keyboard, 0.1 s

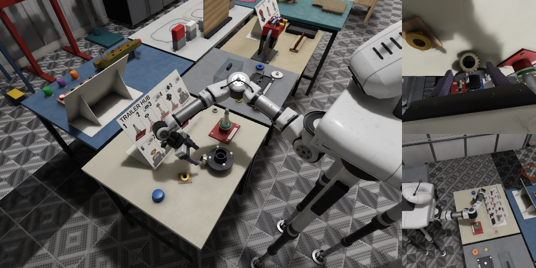R -26 871 599, 61 80 1, -2 0 100, 77. Base. Camera 944, 0 77 64, 100 0 0

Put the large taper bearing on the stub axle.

> d2 f2
